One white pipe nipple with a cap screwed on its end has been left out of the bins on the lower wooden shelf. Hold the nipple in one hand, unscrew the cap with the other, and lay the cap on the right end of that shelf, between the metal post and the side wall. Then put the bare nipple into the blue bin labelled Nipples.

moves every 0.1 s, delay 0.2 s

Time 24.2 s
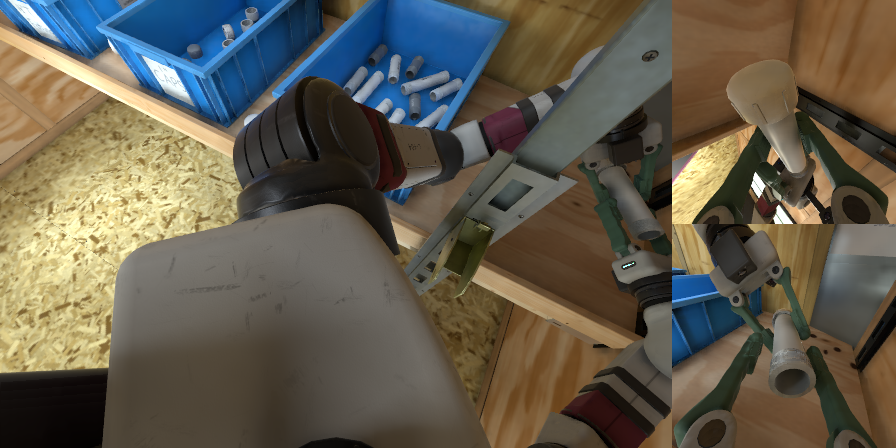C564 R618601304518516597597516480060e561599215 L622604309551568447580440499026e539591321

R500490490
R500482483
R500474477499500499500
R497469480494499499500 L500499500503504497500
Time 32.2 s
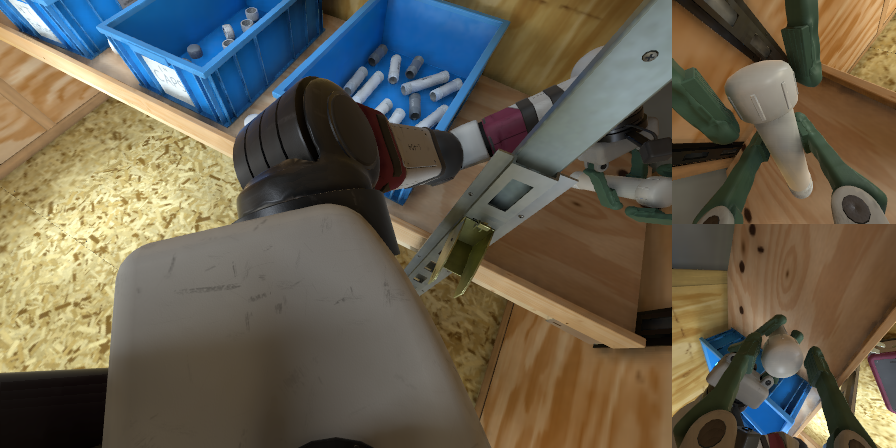C564 R618590304511583555451553431055e579562227 L622604309551568447414536463022e539591321

R500499499505541527500 L501500498497501498500
R499500500506542528500 L501500497496502498500
R500499500506542527500 L502500497495502497500
R500500500505542527500 L502500498495502497500
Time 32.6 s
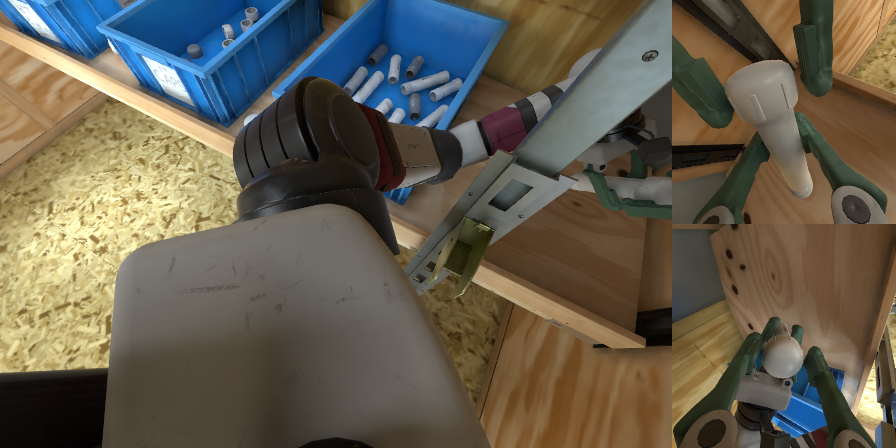C564 R618590304511583555410532470055e579562227 L622604308551565444414536463022e539591322

R500500500505542528500 L501499498496502498500
R499499500506542528500 L501499498497502498500
R500499500506542527500 L501500498498501498500
R500500500506541527500 L500500498498501499500
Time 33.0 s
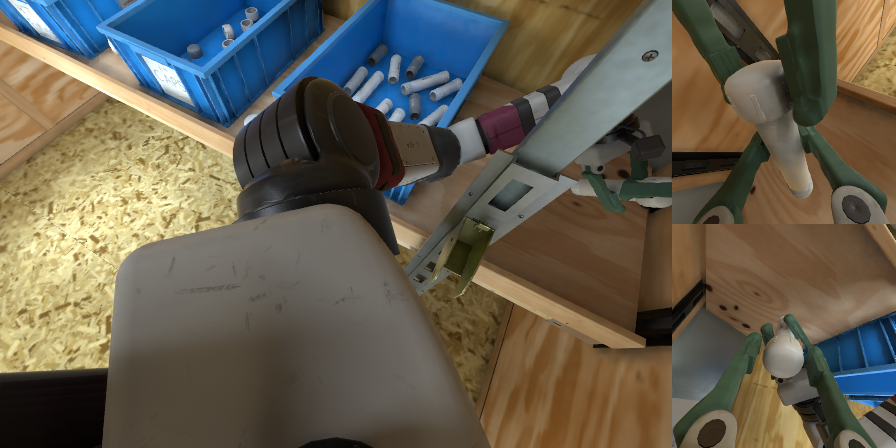C564 R618590304511583555406490534055e579562227 L623604307552559438414536463022e538591323

R499500500506542528500
R500500499505542528500
R500500500505542528500
R500499500506542527500
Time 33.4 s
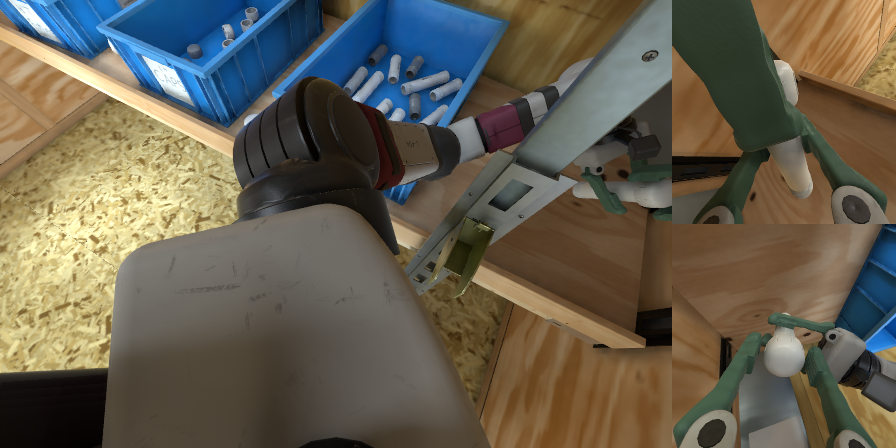C564 R618590304511583555465451580055e579562227 L623604307552557436414537464022e538591323

R499499500506542527500
R499500500505541528500
R500500500505541528500
R500499499506542527500
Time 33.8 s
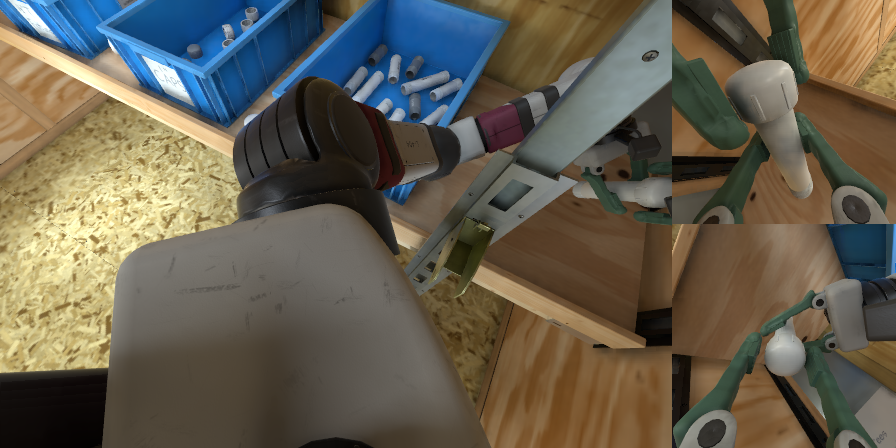C564 R618590304511583555532445577055e579561227 L623604307552557436414537464022e538591323

R500500499506542527500
R500500500506542528500
R500500500505542528500
R500500500505542528500
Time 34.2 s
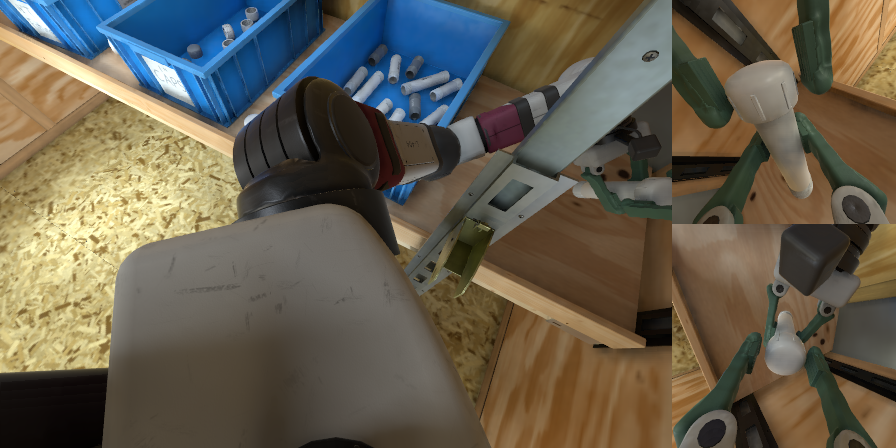C564 R618590304511583555589467532055e579562227 L623604307552557436414537464022e538591323

R499499500506542528500
R499499500505539526500
R500500499503524516500
hold
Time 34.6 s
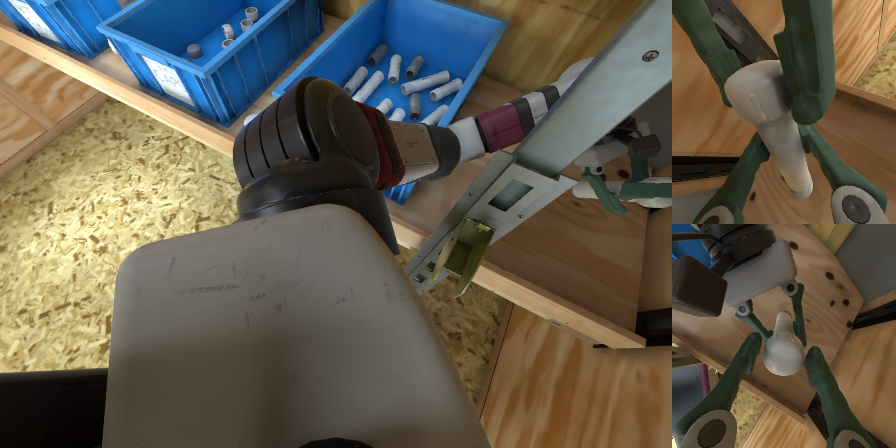C564 R618590304511583555592513463055e579562227 L623604307552557436414537464022e538591323

R500500500
hold
hold
R499500500500500500460
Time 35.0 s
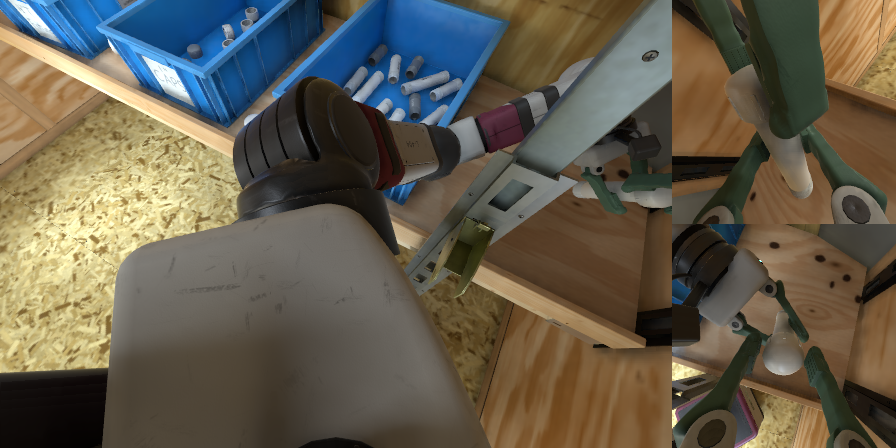C564 R618590304511583555588517457055e579562227 L623604307552557436414537464022e538591323

R499500499500500500460
R500500499500500500460
R500499500
R500499500500500500460
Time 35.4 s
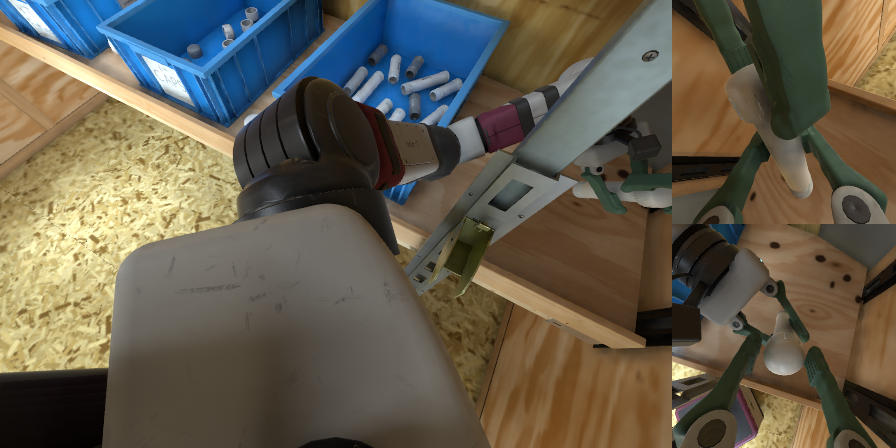C564 R618590304511583555588517457053e579562227 L623604307552557436414537464022e538591323

R500500500500500500460
R500500500500500500490
R500500500500500500490
R500499500500498499490
